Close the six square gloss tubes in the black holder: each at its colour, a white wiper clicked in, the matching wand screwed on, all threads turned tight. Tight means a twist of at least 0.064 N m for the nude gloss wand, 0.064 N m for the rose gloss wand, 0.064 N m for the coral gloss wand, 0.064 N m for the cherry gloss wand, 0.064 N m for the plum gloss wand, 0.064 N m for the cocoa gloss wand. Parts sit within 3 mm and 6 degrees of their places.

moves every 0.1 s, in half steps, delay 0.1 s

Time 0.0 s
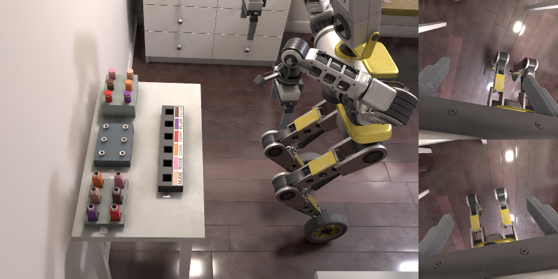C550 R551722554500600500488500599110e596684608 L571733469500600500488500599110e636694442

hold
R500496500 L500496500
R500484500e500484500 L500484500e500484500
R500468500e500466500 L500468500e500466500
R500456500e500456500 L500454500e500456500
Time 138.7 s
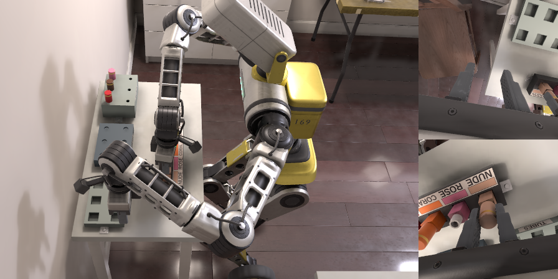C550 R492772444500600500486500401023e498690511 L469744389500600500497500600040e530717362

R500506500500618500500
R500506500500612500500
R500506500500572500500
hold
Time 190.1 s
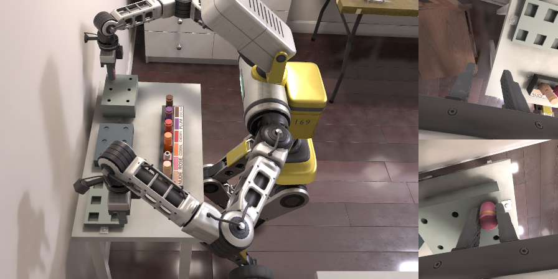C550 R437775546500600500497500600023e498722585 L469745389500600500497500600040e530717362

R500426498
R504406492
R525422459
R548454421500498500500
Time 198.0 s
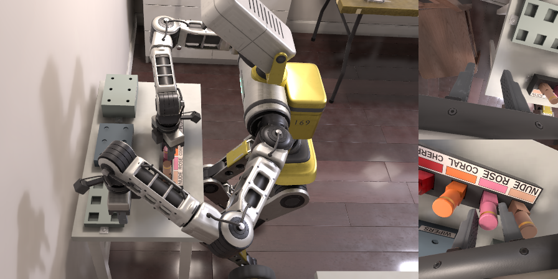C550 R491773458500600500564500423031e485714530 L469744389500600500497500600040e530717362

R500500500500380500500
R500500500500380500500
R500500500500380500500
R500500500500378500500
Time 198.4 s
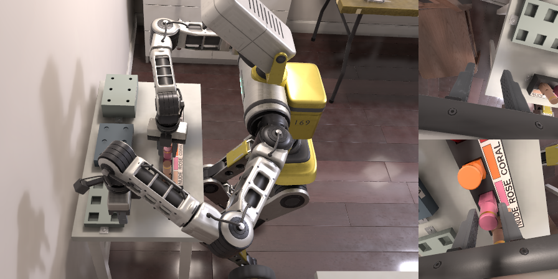C550 R491773458500600500600500501031e484716530 L469744389500600500497500600040e530717362

R500500500500378500500
R500500500500380500500
R500500500500380500500
R500502500500396500489
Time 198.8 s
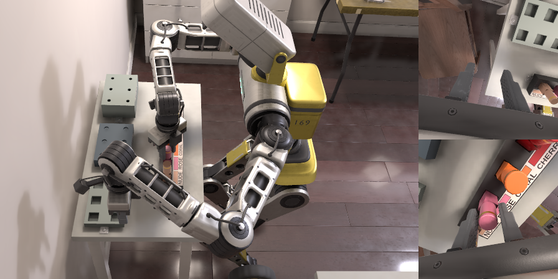C550 R491773458500600500570500572031e484717530 L469744389500600500497500600040e530717362

R500502500500478500500
R500500500500568500500
R500502500500612500500
R500502500500620500496
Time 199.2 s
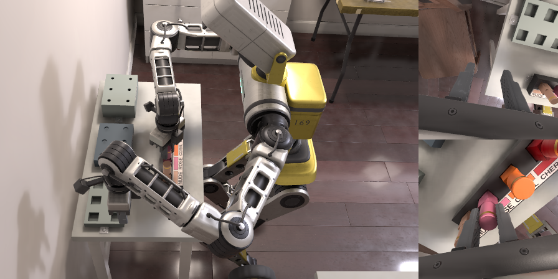C550 R491773458500600500564500577023e484718530 L469745389500600500497500600040e530717362

R498502500500622500500
R498502500500622500500
R500502500500620500500
R500502500500620500500
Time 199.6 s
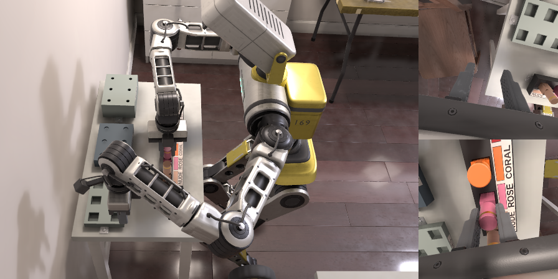C550 R491773458500600500600500498023e484717530 L469744389500600500497500600040e530717362

R500502500500620500500
R498502500500622500500
R498502500500622500500
R500502500500620500500
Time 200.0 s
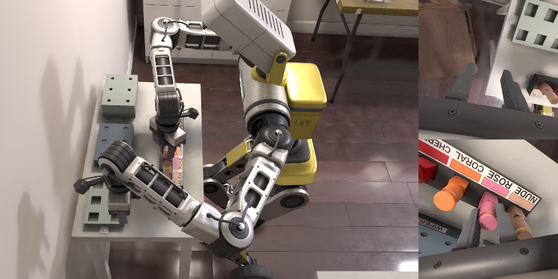C550 R491773458500600500560500420023e484715530 L469744389500600500497500600040e530717362

R500502500500620500500
R500502500500620500500
R498502500500622500500
R498502500500622500500
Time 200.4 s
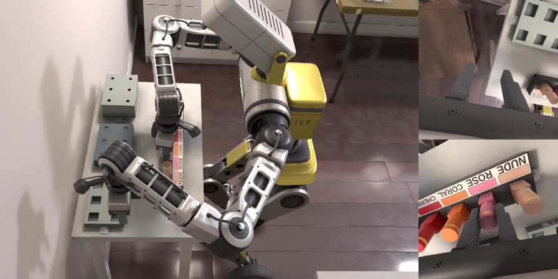C550 R491773458500600500487500401023e485713530 L469744389500600500497500600040e530717362

R498502500500620500500e504478496
R500502500500604500510
R500502500500522500508
R500500498500432500500
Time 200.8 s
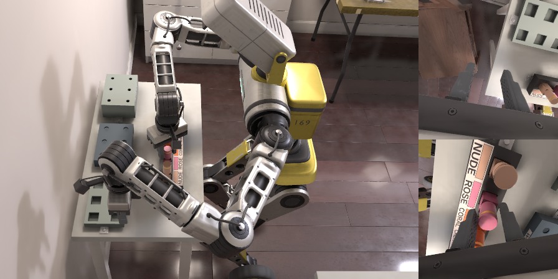C550 R491774459500600500415500447033e485709530 L469745389500600500497500600040e530717362

R500498498500388502500
R500500500500380502500
R500500500500378500500
R500500500500378500500
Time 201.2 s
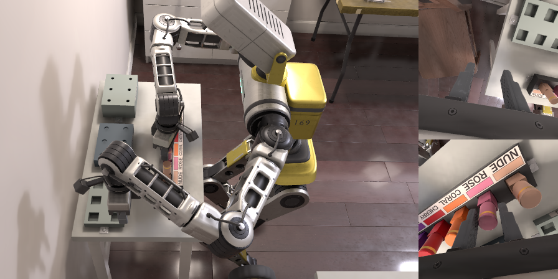C550 R491774458500600500479500402031e485711530 L469744389500600500497500600040e530717362

R500500500500380500500
R500500500500380500500
R500500500500380500500
R500500500500378500500
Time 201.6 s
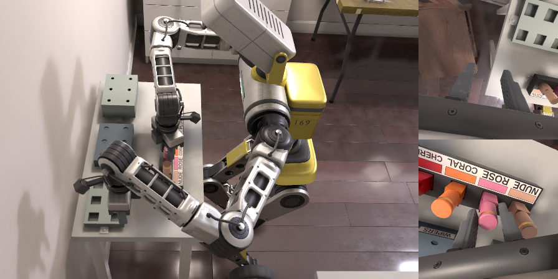C550 R491774458500600500563500423031e485714530 L469744389500600500497500600040e530717362

R500500500500378500500
R500500500500380500500
R500500500500380500500
R500500500500380500500
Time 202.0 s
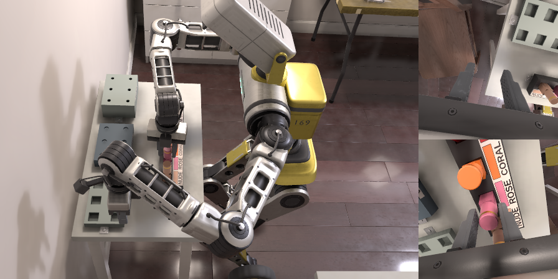C550 R491774458500600500600500501031e484716530 L469744389500600500497500600040e530717362

R500500500500380500500
R500500500500380500500
R500500500500378500500
R500500500500394500489
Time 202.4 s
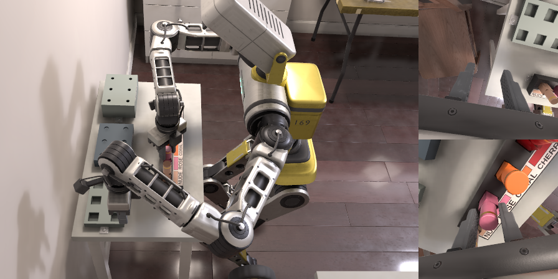C550 R491774458500600500561500579031e484717530 L469744389500600500497500600040e530717362

R500500500500478500500
R500502500500570500500
R500502500500614500500
R500502500500620500500
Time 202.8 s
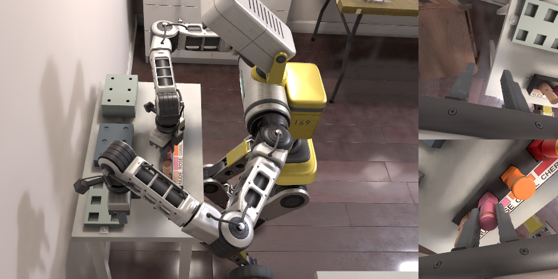C550 R491774458500600500564500577023e484718530 L469744389500600500497500600040e530717362

R500502500500620500495
R500502500498620500500
R500500500498620500500
R500500498500622500500
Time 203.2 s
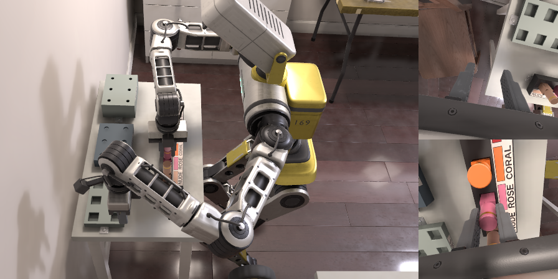C550 R491774459500600500600500498023e484717530 L469744389500600500497500600040e530717362

R500500498500622500500
R500500498500620500500
R500500500498620500500
R500500500500620500500
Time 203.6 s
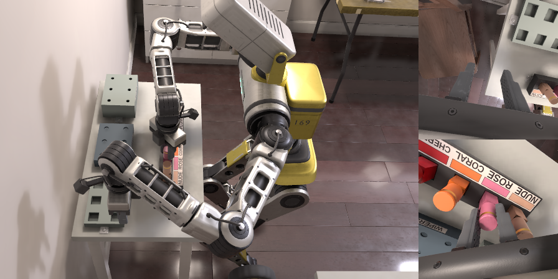C550 R491774458500600500561500421023e485715530 L469744389500600500497500600040e530717362

R498500500500622500500
R498500498500622500500
R498500500500620502500
R500500500500620502500
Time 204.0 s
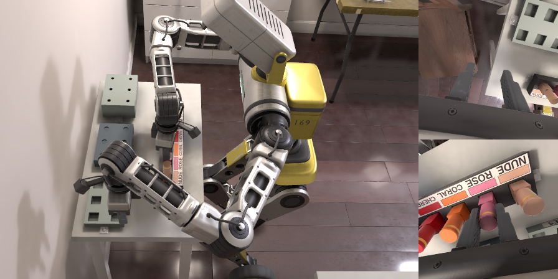C550 R491774458501600500486500401023e485713530 L469744389500600500497500600040e530717362

R498500500500622502500
R498500500500614500500
R500500498498572500500
R498500500500528500500
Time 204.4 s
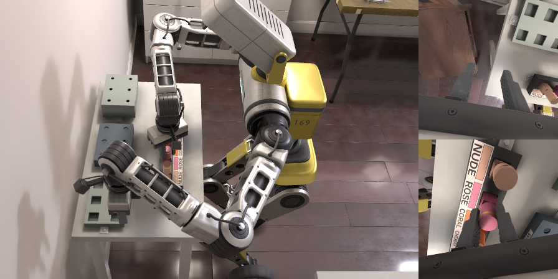C550 R492774458500600500413500452024e485711530 L469744389500600500497500600040e530717362

hold
hold
R498500500500502500517
hold
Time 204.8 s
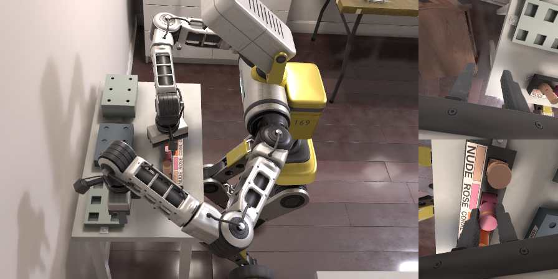C550 R491774458500600500410500456023e485711530 L469744389500600500497500600040e530717362

hold
hold
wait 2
R500488500
R500472500
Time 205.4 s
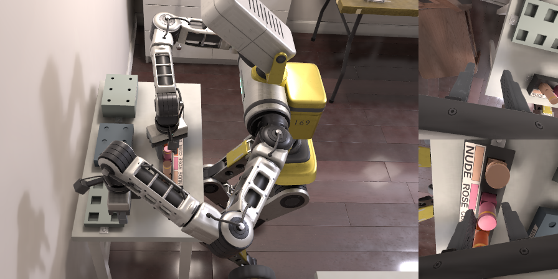C550 R491774458500600500410500457040e485711530 L469745389500600500497500600040e530717362

R500448500
R502430502
R500418512
R499414526
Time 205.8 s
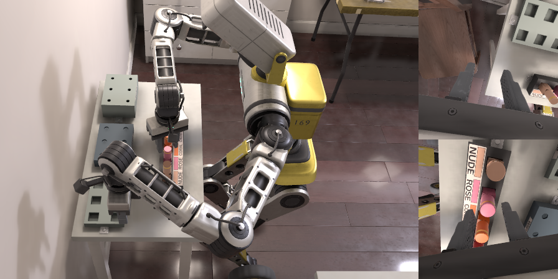C550 R491764458500600500410500457040e486705531 L469745389500600500497500600040e530717362

R499424540
R499438548
R499454548
R499466542
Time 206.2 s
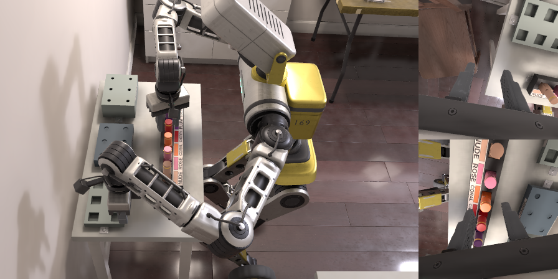C550 R491747466500600500410500457040e488698538 L469745389500600500497500600040e530717362

R499478530
R500486518
R500494508
hold
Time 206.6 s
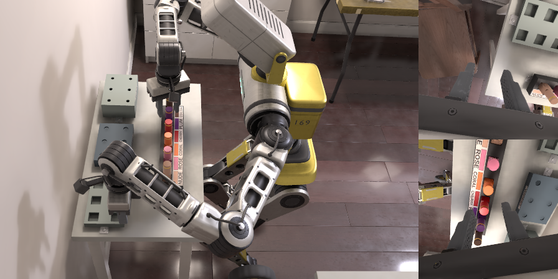C550 R491742473500600500410500457040e489695545 L469745389500600500497500600040e530717362

hold
hold
hold
hold
